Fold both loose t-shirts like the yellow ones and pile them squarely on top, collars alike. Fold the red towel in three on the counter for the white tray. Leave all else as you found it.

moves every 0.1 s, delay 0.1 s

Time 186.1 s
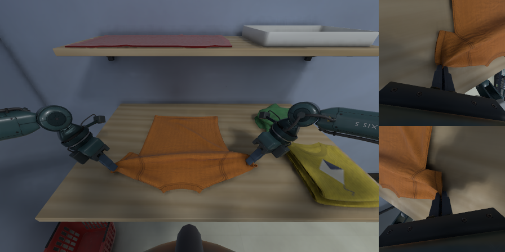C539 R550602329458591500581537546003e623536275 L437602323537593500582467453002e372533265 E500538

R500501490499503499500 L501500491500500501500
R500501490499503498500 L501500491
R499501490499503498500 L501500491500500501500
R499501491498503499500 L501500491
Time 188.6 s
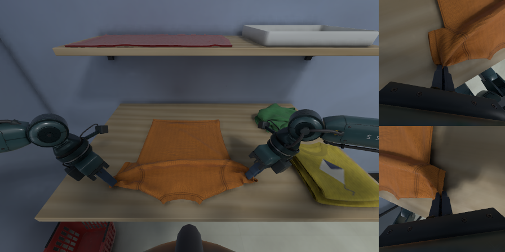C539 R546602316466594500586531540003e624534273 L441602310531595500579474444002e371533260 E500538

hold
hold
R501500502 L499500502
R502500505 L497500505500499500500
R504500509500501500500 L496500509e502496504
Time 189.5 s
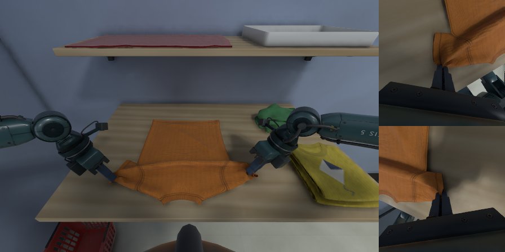C539 R548603321466594500586532539003e623534274 L439603315531595500580474446002e371532262 E500538

R504500506500502500510 L497500506500499500510
R502500503499502499505 L498500503500499501505
R501500502499502499507 L499500501500498502513
R501500501500501498500 L499500500499498502500
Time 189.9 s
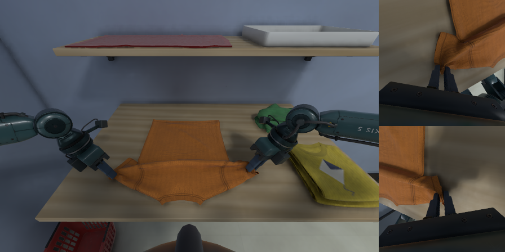C539 R550603323466594500588531537007e623534275 L438603317530595500581474448007e372532263 E500538

R501500500500501497516 L499499500499499503518
R500499499499501497500 L499499500500499503500
R501499499499502497503 L499499500500498502503
R505498500 L495499500
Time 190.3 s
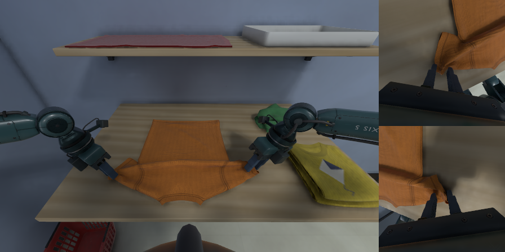C539 R550603323470595500589528535028e622534276 L437603317527596500583477450028e373531264 E500538

R509498501500502498503 L491498501499498500503
R512496502499502498500 L489496501499498500500
R511493503499503497509 L489493501500498500509
R505487506500504497500 L494488501499496502500
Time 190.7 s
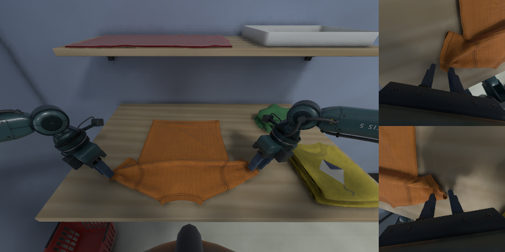C539 R554601324473596500591526532035e623533275 L433601318526596500585477452036e372532262 E500538

R498482509501505496514 L501482500499494503514
R491477513501507496500 L509476499498493504500e505485506
R487474516501509495514e485480516 L512475498498492505514
R485480517501508495500e482482519 L514481498498493505500
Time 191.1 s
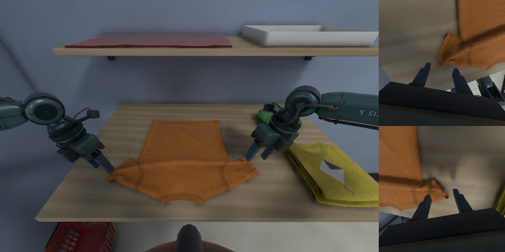C539 R552593328479598503595520524058e621530277 L435593317522598500590480461058e372528262 E500538

R484489517502506496508 L515490497498493504508
R483496517501505497500 L517496497499494504500
R481499517501505498507 L519499496499494503507
R478501517501505498500 L521500495499495502500
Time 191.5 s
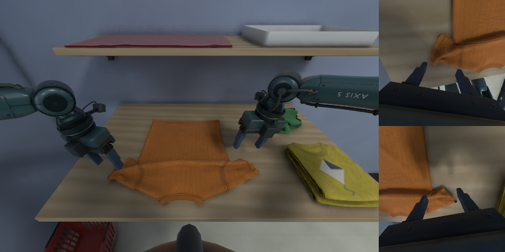C539 R545588336485599506598514515074e613524285 L441588316515599501594486470075e376523267 E500538

R477501518502505498506 L523501494499495502506
R475500518502504498500 L525501493499495502500
R474500518501504499506 L526500493499495502505
R473501517501504499500 L527500493499495502500
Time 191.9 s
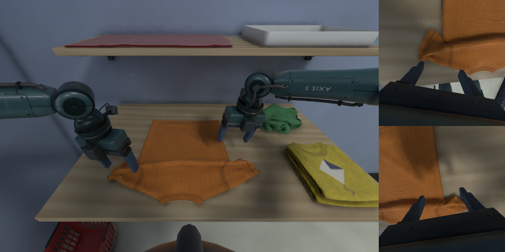C539 R535588343489599509599511509087e603522294 L452589314512599500597489478088e381519275 E500538

R473501517501504498504e471495517 L527501493499496502505e521488519
R472501516502503498500 L528501493500496502500e523487519
R472501515502503499504 L528501493500496502504e524489519
R473502514502502499500 L528501494500496501500e525492518
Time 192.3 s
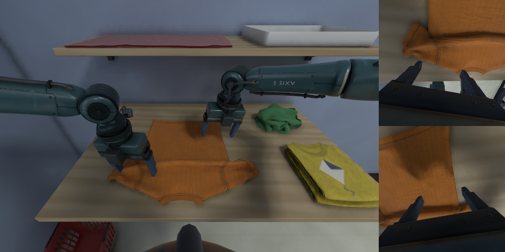C539 R523589350492599511600508504097e590521301 L464589311508600500598492485097e391514283 E500538

R473501513502502498503 L527501495499496501503e525492517
R473501510 L525502496499496502500
R474502508501501498500 L525503497500496502500
R476506507502500498500 L524505497500496502500
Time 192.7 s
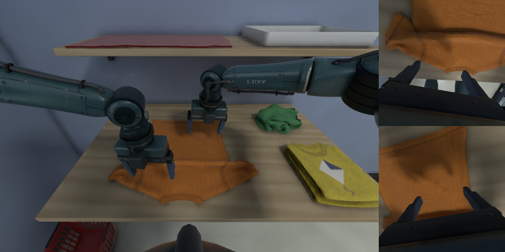C539 R512590355494599513600506501100e577522306 L475590309505600500599495491101e402511291 E500538

R476509506502500498504 L523508497500496501504
R477513505502501498500 L522513498500496501500
R476517505 L522517498499496502500
R478517504502500499500 L520518499499497502500
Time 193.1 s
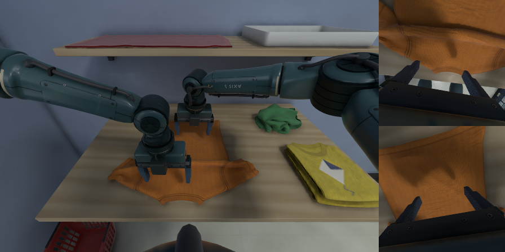C539 R501594358498599516600502500104e566524309 L485594308503600500600497497105e413511298 E500538

R482516503502500498500 L517516499500498501500e524503509
R486512501 L512512499501498501500e518501506
R490508500 L509508500
R495504500
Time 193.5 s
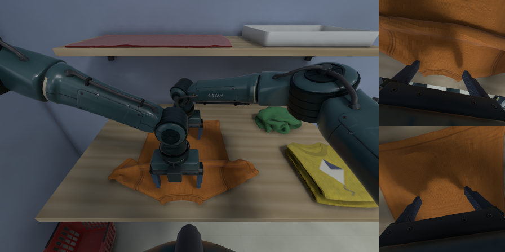C539 R494600359500598517600500500104e556528310 L492600308500600500600500500105e423512302 E500538

hold
L500500500
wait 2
R500501501 L500501500
R500502501 L500502500
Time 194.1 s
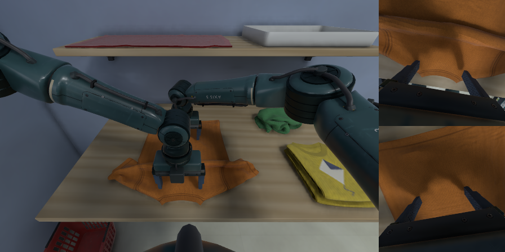C539 R493601359500598517600500500104e555529310 L493601308500600500600500500105e425513303 E500538

R500504500 L499504500
R500504500 L499505500
R500505500 L500505500499500501500
R500505501 L501505500
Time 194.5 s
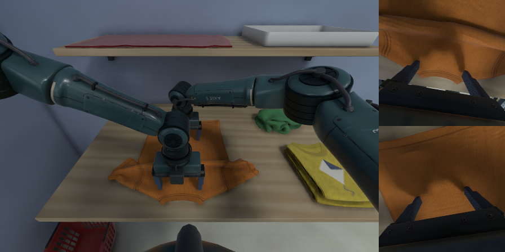C539 R493602359500598517600500500104e555530310 L492603308500600500600500500105e425514303 E500538

R500504500 L500504500
R500503500 L500503500
hold
hold
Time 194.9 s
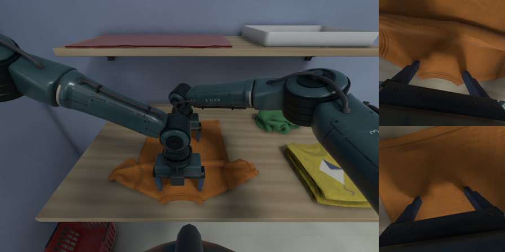C539 R494604359500598517600500500104e555531310 L492604308499600499600501500105e426515304 E500538

L500500500
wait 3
R500501500 L500501500
R500502500 L500502500
R500503501 L500502500
R500502501 L500502500
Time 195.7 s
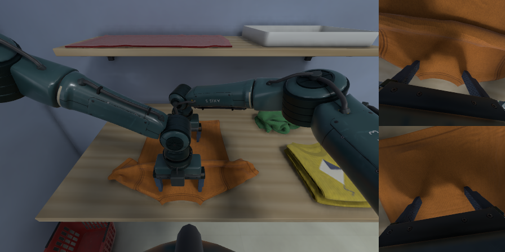C539 R494605359500598517600500500104e555531310 L492605308500600500600500500105e426515304 E500538

R500502500 L500502500
R500502500 L500502500
hold
R500503502 L500502499
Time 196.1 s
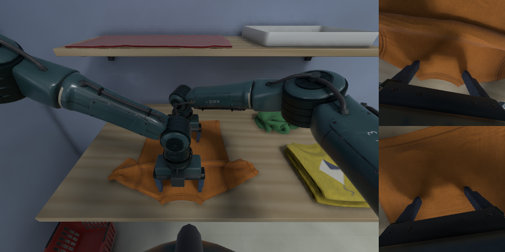C539 R494605359500598518600500500104e554532311 L492605308499600500600501500105e426516304 E500538

R500502503 L500501497
R500502504 L500501496
R500502504 L500502496
R500502503 L500502496
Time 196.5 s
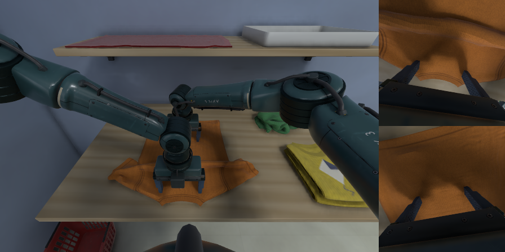C539 R493605361500598517600500500104e554532311 L492605307499600500600501500105e426515304 E500538

R501501504 L500501495
R501502504 L499501495
R500502504 L500502496
R500501504 L500502496
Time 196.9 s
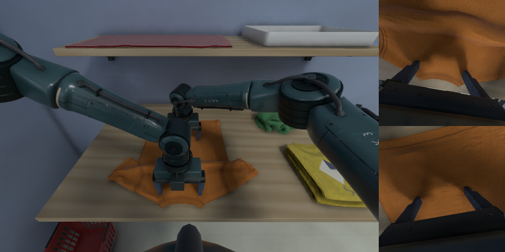C539 R494605362500598517600500500104e553532311 L492605306499600500600501500105e426515304 E500538

R500502504 L500501496
R500502504 L500502496
R500501503 L500502496
R500502504 L499501495
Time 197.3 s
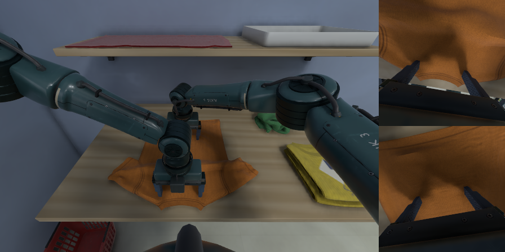C539 R493605363500598517600500500104e552533311 L493605304499600500600501500105e426515304 E500538

R501502504 L499502495
R500501503 L500502496
R500501503 L500501496
hold
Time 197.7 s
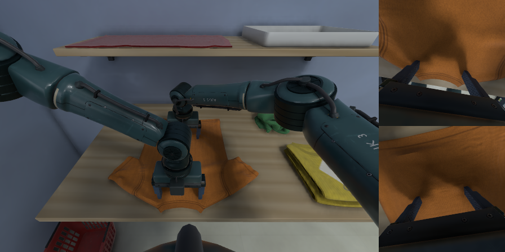C539 R493605365500598517600500500104e552534311 L492605303499600500600501500105e427515304 E500538

hold
R500501501
hold
R500501501500500499496 L500501499500500500496
R501497501501500499500 L500497500
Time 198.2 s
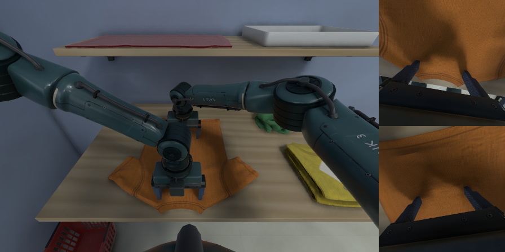C539 R493605365500598517600500500104e551534311 L492605302500600500600500500105e427515304 E500538

R502491501503500500490 L500491500500500499490
R503484503505500500490 L502484501500500499490
R504481503506500500491 L503480501500500500491
R507484505508500500500 L506483503
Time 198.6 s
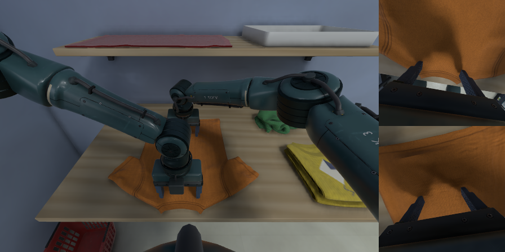C539 R494601365500598521600500500090e553531310 L493602302500600500600500500091e425513303 E500538

R511490508509500500492 L510488504499500500491
R514494509509500500500 L515492505
R518494511509500500492 L520494506500500500492
R522495513509500500500 L525495507
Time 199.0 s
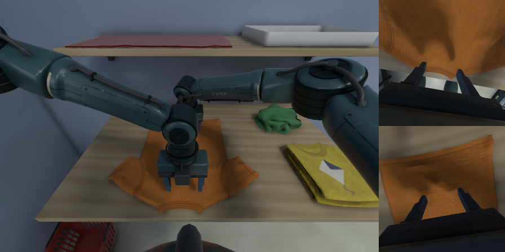C539 R498596368500594533600499500074e558526310 L497596304500600499600500500074e428511303 E500538

R524496515509500500493 L529495509500500500493e526500503
R525497516509500500500 L531496510
R525497516509500500493 L532496509501500500494
R525498516509500500500 L533497509
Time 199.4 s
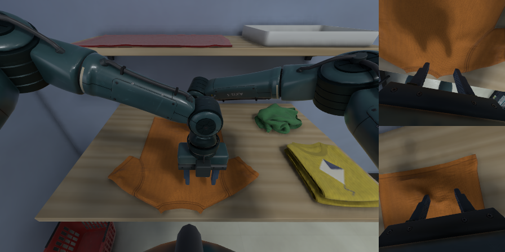C539 R508594374500589546600500500060e567523309 L509593308500600499600500500059e438511304 E500538

R523498516508500500495 L532498509500500499495
R520499516507500500500 L530499509
R516500516507500499495 L528501509500500500495e527506499
R514502515506500499500 L526502509e527505498
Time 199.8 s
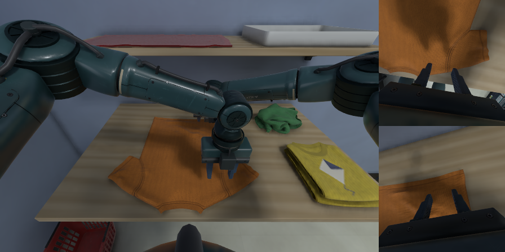C539 R518593381500583556600500500048e574523307 L522592311500600499600500500048e450515305 E500538

R513503514506500500496 L525504508501500500495
R513504515506500500500 L525506508
R512506515505500500496 L526508508500500500497
R511506515504500500500 L526510509
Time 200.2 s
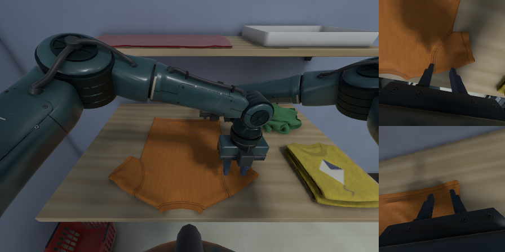C539 R524595388501577563600499500039e576525307 L533594315500600500600500500038e462519304 E500538

R510507514504500500500 L525511508
R508508513504500500500 L521511507
R506507511503500500500 L514508505501500499500
R502504506 L506504503
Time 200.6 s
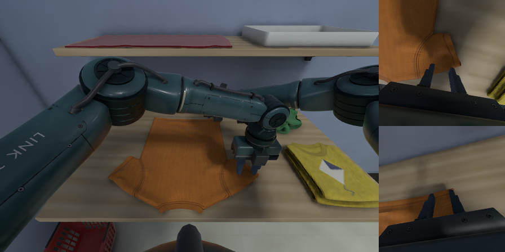C539 R528598394501574568600499500035e576529308 L544599318500600499600500500035e472526303 E500538

R501501502501500500497 L502501501500500500497
L500500500500500500500
R500500500
hold
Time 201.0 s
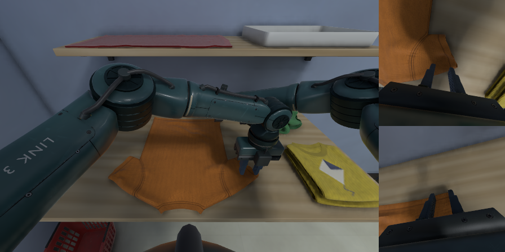C539 R529599396500572569600499500032e576530308 L545600319500600499600500500032e474527302 E500538

hold
hold
R500500500500498500500
R500500500500497500500
R501500500500495500500 L501500500501500500500
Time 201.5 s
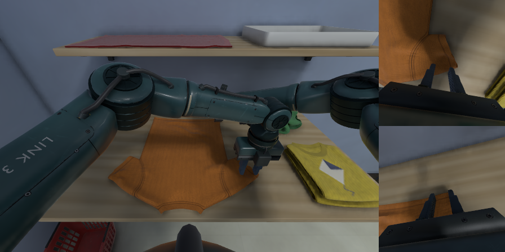C539 R529599396500572569600499501032e577530308 L545600319500600500600500500032e474527302 E500538

R501501500500493500500 L501500500502500500500
R501501500500491500500 L501501500503500500500
R501502499500489501500 L501501501503500500500
R501503499500489501500 L501501501503500500500
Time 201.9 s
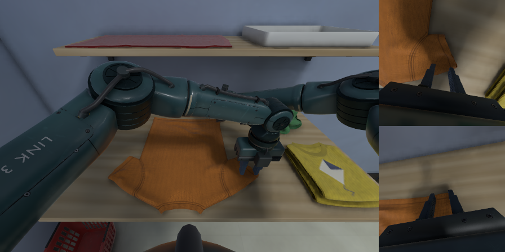C539 R529599396493572569599499511032e579530307 L545600319500600502600500500032e474526302 E500538

R502503500500489500500 L501501501503500500500
R501503500500489500500 L502502501503500500500
R501504499500490500500 L503504502503500500500
R501505499500491500500 L503506502504500500500e504506500
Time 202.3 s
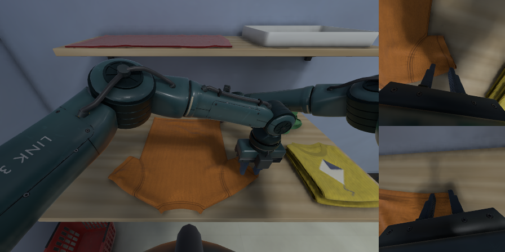C539 R529600396481572567596500527032e584531306 L546600320500600507600500500032e475525301 E500538

R501505499500492500500e503501499 L503507501503500500500e501509501
R501504500500493500500 L503506501502500500500e500509501
R500502500500495500500 L502504501502500500500e501507501
L501502501e500502500
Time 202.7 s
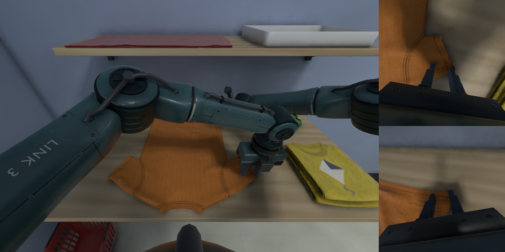C539 R530602395473572564592500539032e585532305 L547603320500599511600500500032e476528302 E500538

hold
L500500500
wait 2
R500502500
R500503500
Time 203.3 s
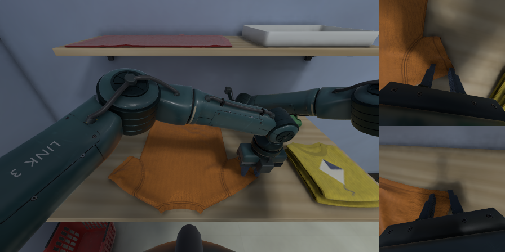C539 R530602395472572563591500541032e586532305 L548603320500599512600500500032e476529302 E500538

R500504500
R500503500
R500504500
R500504500
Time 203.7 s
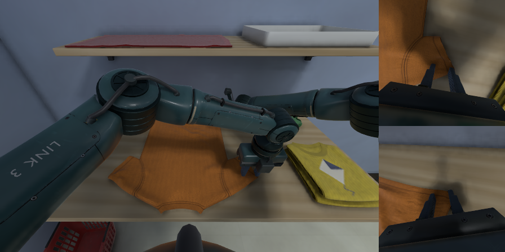C539 R530604395472572563591500541031e586533305 L548603320500599512600500500032e476529302 E500538

R500505500
R500505500500500500495
R499505499
R499505499499500499490
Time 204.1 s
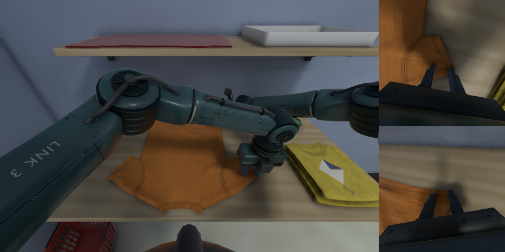C539 R530604396471571564591500541030e586533306 L548603320500599512600500500032e476529302 E500538

R499505499499500499496
R499505499499500499497
R498505499
R498505499499500500497
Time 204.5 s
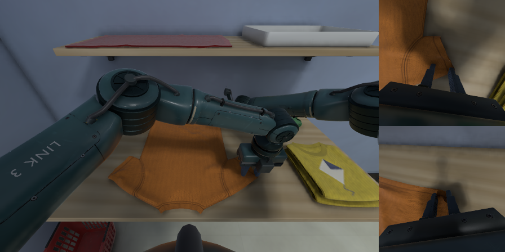C539 R529604395472571564591500541018e585533306 L548603320500599512600500500032e476529302 E500538

hold
R498505498499500500495
hold
R498505498499500499497
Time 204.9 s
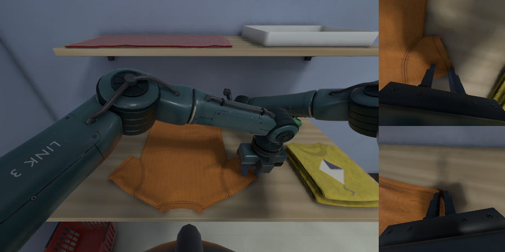C539 R528604395471571564591500541010e585533306 L548603320500599512600500500032e476529302 E500538

R498505498
R498505498499500500497
R497505498
hold
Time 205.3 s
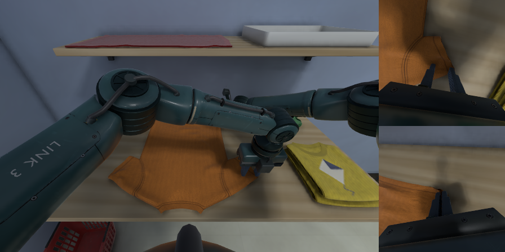C539 R528604395472572564591500540003e585533306 L548603320500599512600500500032e476529302 E500538

R497505498
hold
R498505498
hold
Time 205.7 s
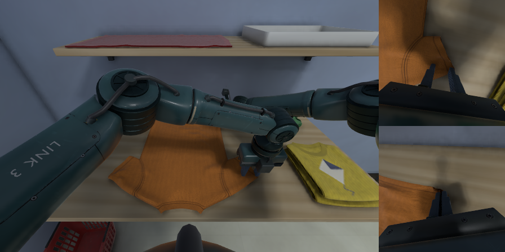C539 R527604394472571564591500540003e584533306 L548603320500599512600500500032e476529302 E500538

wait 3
L500501500
L500502500
L500503500
L500504501
L500504501
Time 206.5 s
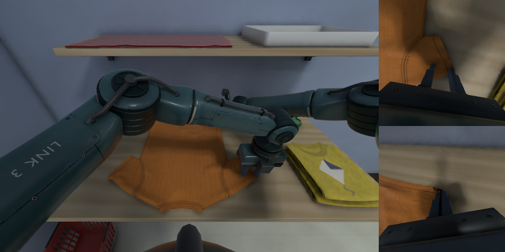C539 R527604394472571564591500540003e584533306 L548604320500599512600500500032e476529302 E500538

L500503500
L500503500
L500503500
L500503500500500500494
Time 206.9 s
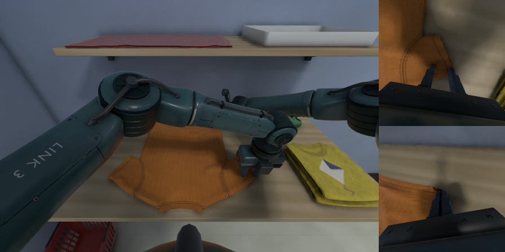C539 R527604394472571564591500540003e584533306 L548605321500599512600500500032e476530302 E500538

L499503500
L498503500500500500490
L498503501
L498503501500500500497
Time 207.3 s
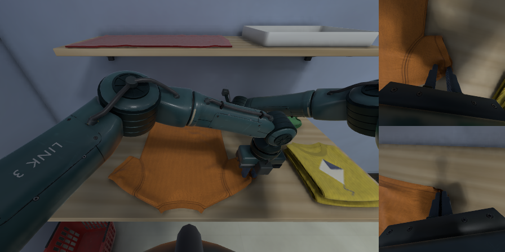C539 R527604394472571564591500540003e584533306 L547605320500599513600500500021e476530302 E500538

L497503501
L497503501500500500497
L497503501
L497503500499500500495
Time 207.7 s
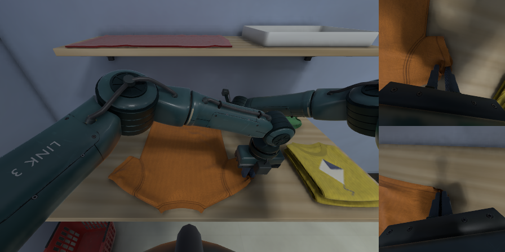C539 R527604394472571564591500540003e584533306 L546605321500599513600500500015e475529302 E500538

L497503500
L498504500500501500497
L497503500
L497503500500500500497
